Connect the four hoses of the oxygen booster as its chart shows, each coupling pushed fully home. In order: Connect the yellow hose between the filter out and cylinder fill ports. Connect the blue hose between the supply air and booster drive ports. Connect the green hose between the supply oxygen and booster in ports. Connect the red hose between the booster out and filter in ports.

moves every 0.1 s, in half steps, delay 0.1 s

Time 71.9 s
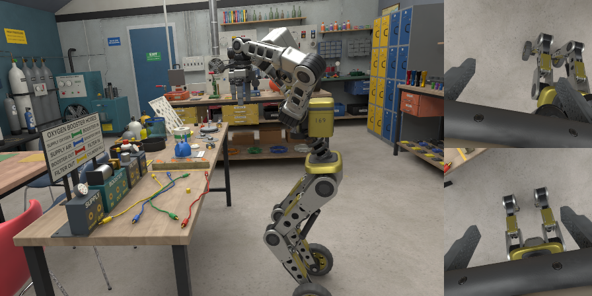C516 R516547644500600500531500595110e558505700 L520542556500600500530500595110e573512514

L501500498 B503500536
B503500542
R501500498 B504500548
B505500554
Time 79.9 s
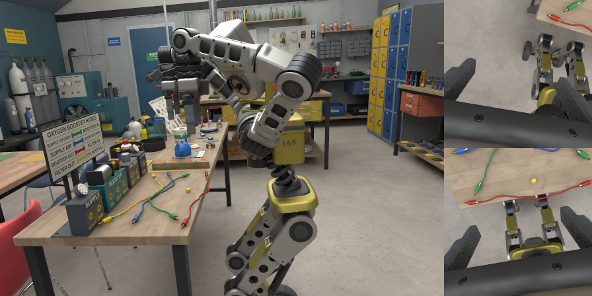C516 R452547533500600500506500600110e479505599 L477542449500600500506500600110e539512421

hold
hold
hold
hold
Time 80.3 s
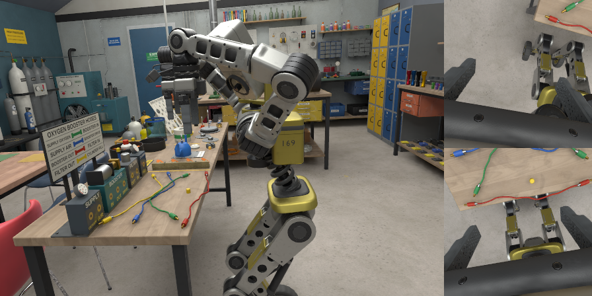C516 R452547533500600500507500600110e479505599 L477542449500600500507500600110e538512421

hold
L499502497500498500500
L495506491501494503500
L490510484505488504500
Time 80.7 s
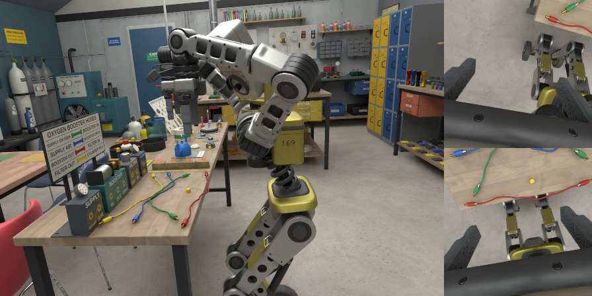C516 R452547533500600500507500600110e479505599 L476543448499600500505500600110e539512420

L487516476506482505500
L481522469508476506500e501534474
L476530465511472509500e499542469
L471538463511468509500e498548466
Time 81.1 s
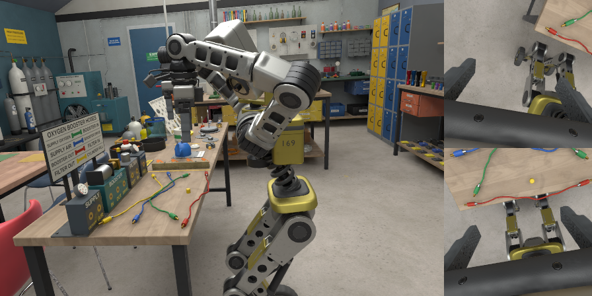C516 R452547533500600500507500600110e479505599 L472547442494600506489493599110e539519415

L467546461512466508500e493552466
L460554462515462507500e489558466
L454562466516460507500e483566466
L449570472515460505500e476568467
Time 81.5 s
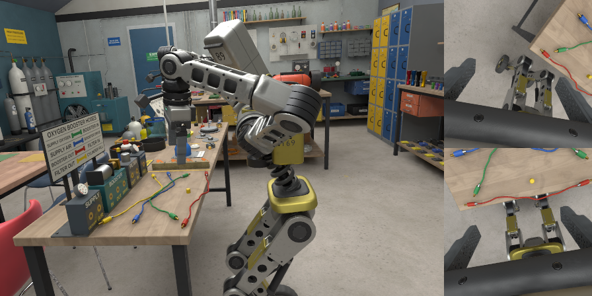C516 R452547533500600500507500600110e479505599 L464559434486598514463481591110e537531408

L442576482516462503500e466570469
L435580492514464502500e460570473
L431582506513466501500e446570478
L426582521510468502500e439568483
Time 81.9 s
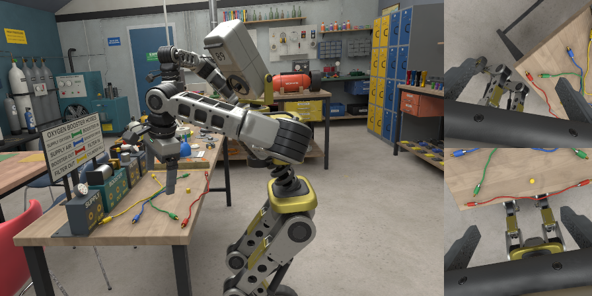C516 R452547533500600500507500600110e479505599 L451576432480596520440472575110e528546402

L422580537508470502500e432560489
L422574550507474503500e427550495
L422568561505478504500e421544504
Re500498500 L424560571501480507500e418536511
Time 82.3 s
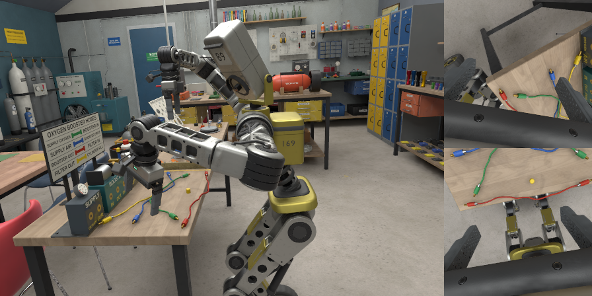C516 R452547533500600500507500600110e479505599 L434592442474594521428467561110e512558401

L427552579498484508500e414526516
L430540587497486512500e413512522
Re499498502 L438536588494490513500e417502528
L446526585493494515500e423494529
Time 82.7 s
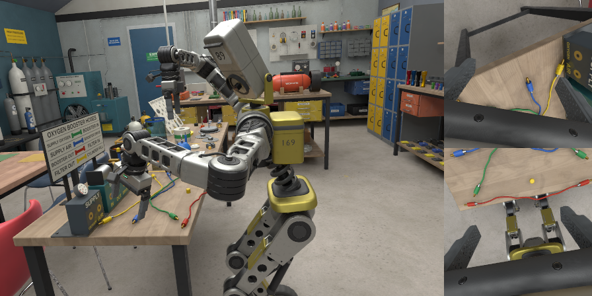C516 R452547533500600500507500600110e479505599 L419601460465593515424463554110e493561406

L452520581494496517500e429486531
Re500502500 L459514576494496517500e438480535
L464510569494498517500e445476534
L470506561493500516500e452470533
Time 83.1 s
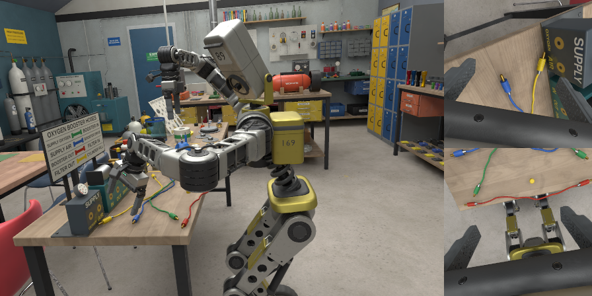C516 R452547533500600500507500600110e479505599 L410604476454588510428456554110e479557413

L474504552493502516500e459470532
L479502545494502517500e467470529
L483500538495502515500e473474525
L486500531497502512500e478476523
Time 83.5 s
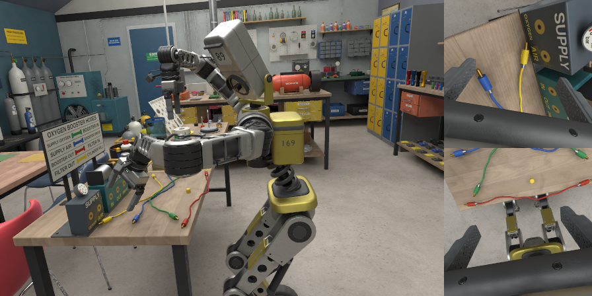C516 R452547533500600500507500600110e479505599 L406605485445583507434451557110e473552419

L489500524496502509500e482482520
L493498516497502507500e486490516
L498498510e495490506
hold
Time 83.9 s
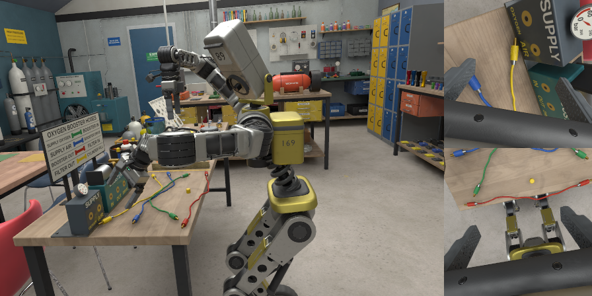C516 R452547533500600500507500600110e479505599 L403605490440580506438449559110e469549423

hold
hold
hold
R493512510499504502497 L497502501500500500497
R484526521500510504488 L496506500500500500487
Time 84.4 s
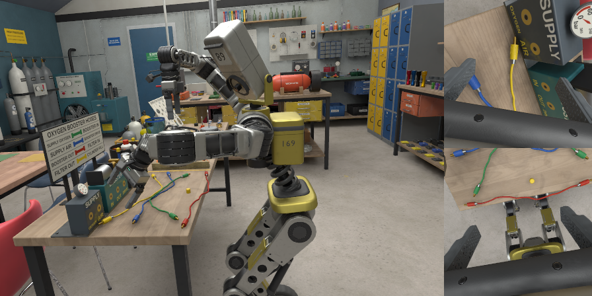C516 R452547533500600500507500600109e479506600 L404605490440580506438449559110e469548424

R471546539501520507500 L495508502
R463562551502526510491 L494510499500500500490
R456572561502530510500e501514547 L493514501
R455576565504532511490 L493516501500500500490
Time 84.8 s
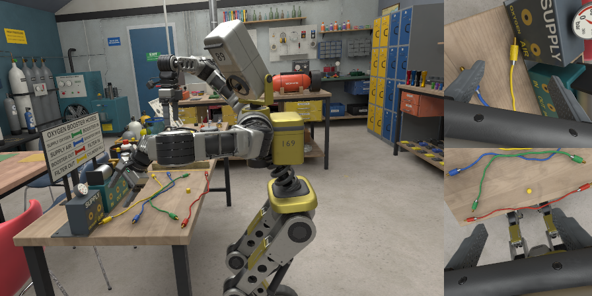C516 R447556541495600501520500598089e479508606 L403606490440580506438449559087e468548424

R454578567504532511500 L493514501
R453578564505532513491 L493514501499500502490
R452578566506532511500 L491514500
R453576564506532511491e495520520 L491514500500500500489
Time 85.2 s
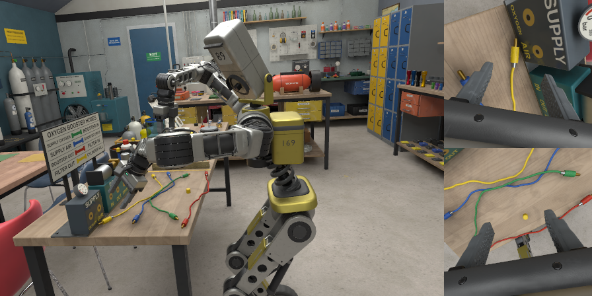C516 R437573555488599506542500591070e478512614 L401609490439579506438448559067e467550425

R453578564506532511500e493520515 L491512500
R455576565508532510490e489522510 L493512501500500500490
R454576567509532509500e481526507 L493514501
R452576566508532510491e478532505 L493514501500500500490
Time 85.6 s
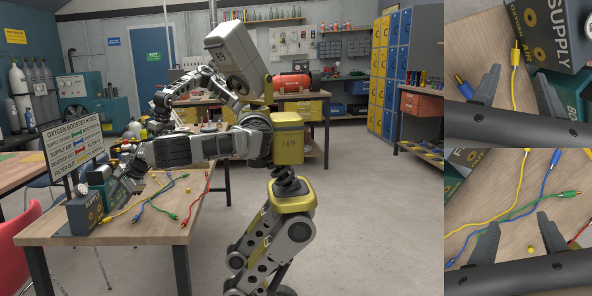C516 R427589568483597514562500578051e476517618 L399612490439579506438448559046e466551426

R453578564508532510500e473548512 L493514501
R455576565509532509491e470560513 L493514501500500500491
R456574563510530507500e470568513 L491514500
R458568558510528507497e474564508 L494512499500500500496
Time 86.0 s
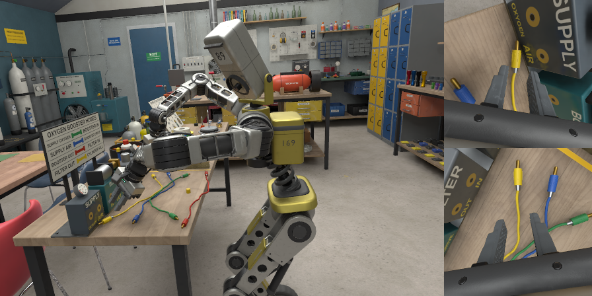C516 R416608584481595526581500559033e469531620 L397615491439579506438448559027e464553427

R469552543506522505500e481546502 L496510500
R480532528505514504500e488532501 L496506500
R490514513e495518502
L500500500
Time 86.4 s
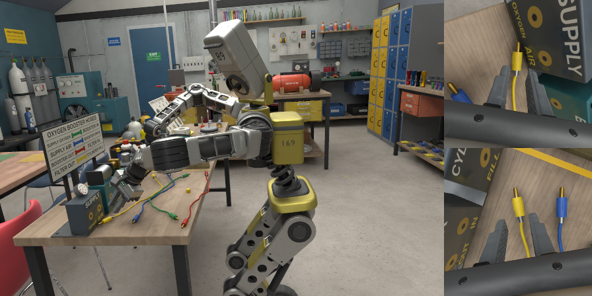C516 R410618592483593533588500547030e466538621 L396617491439579505438448559023e464553428

R500500500500500500500
hold
hold
R500506500 L497504501499498497500
R500514504 L494508504496494494500
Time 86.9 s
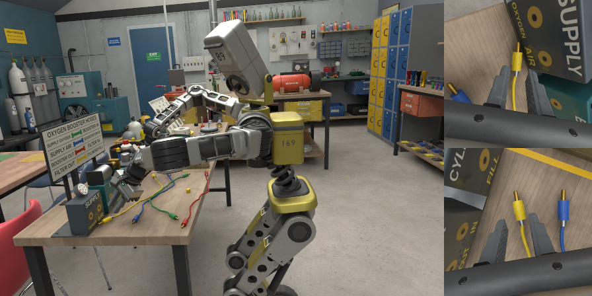C516 R410618593483593533588500547030e466539621 L396617491440579505438449559023e464553428

R498528510500502500500 L488516508490488489500
R496538514 L483522508487484485500
R495538515e495530506 L481528509487484485500
R494534513e497538512 L480530506490486489500
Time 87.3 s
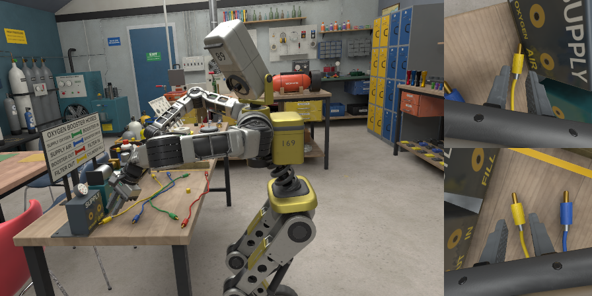C516 R409624595483593533589500546030e465543622 L393621492447584495429458556023e457553437

R496526509 L481532502494490493500
R497520507 L483530499497496497500
R498512505 L488522497
R498508504 L492512498
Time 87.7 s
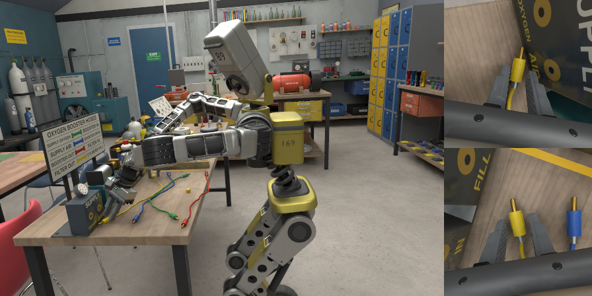C516 R408629597483593533589500546030e465547623 L390627493451586488423464553023e454556442

R499506502
hold
hold
R500504500500500500491 L497506501498498495495
R500500500 L500502504496496494500
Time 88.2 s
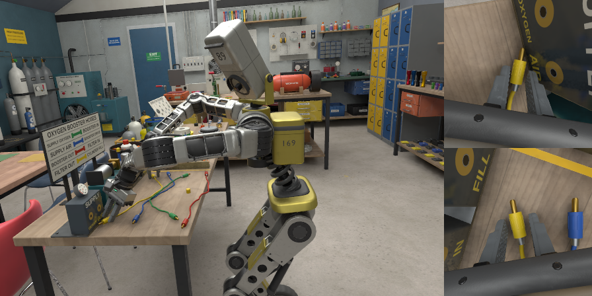C516 R408629597483593533589500546028e465547623 L390628492451586488424464554023e454556443

R499500497 L500500504498498495500
hold
hold
hold
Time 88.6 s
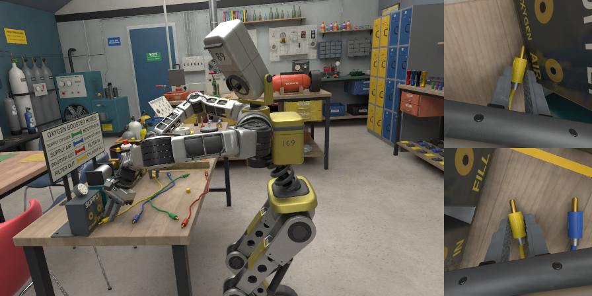C516 R408629597483593533589500546021e465547623 L390628493454588486422467553018e453556444

hold
hold
R500500500500500500479 L500500500500500500482
hold
hold
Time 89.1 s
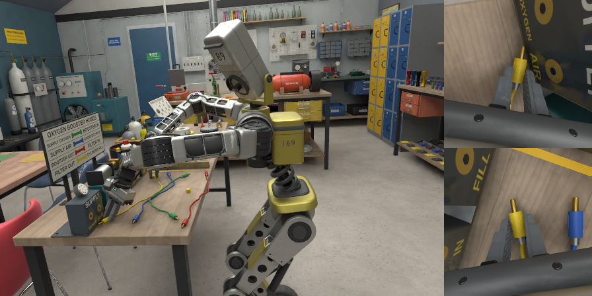C516 R408629597483593533589500546015e465547623 L390628493454588486422467553014e453556444

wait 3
R502490496500496500500 L504490500498502499500
R503476493500494500500 L511478505498506499500
R505454489499490502500 L518456515498512499500
R507436490499484502500 L522440528498518499500
